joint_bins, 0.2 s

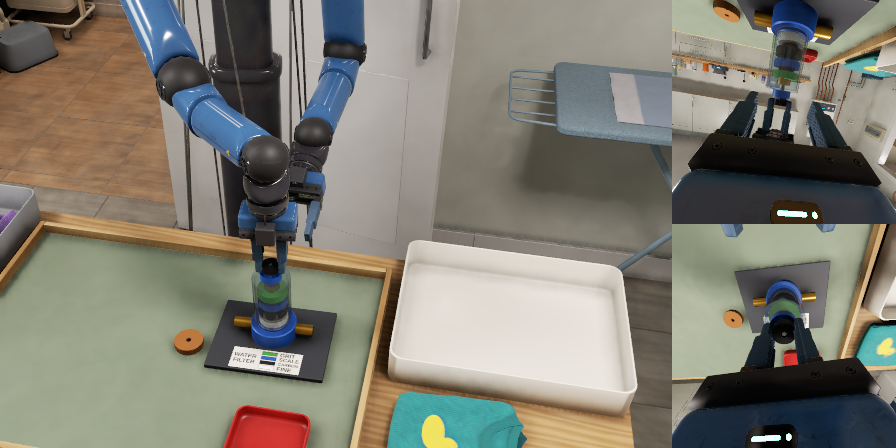R joints -32 45 55 0 -100 36, 588 106 200, 0 0 -100, 7 100 0, 30. L joints -12 -25 117 1 -21 -1, 478 129 186, 92 -20 -34, 21 98 -1, 70. Torso joints 832. Base. Camera 1611 207 1134, -77 1 -64, 0 100 1

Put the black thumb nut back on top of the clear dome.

128 128 127 128 128 212 0 128 128 128 128 128 128 190 128 128 128 128
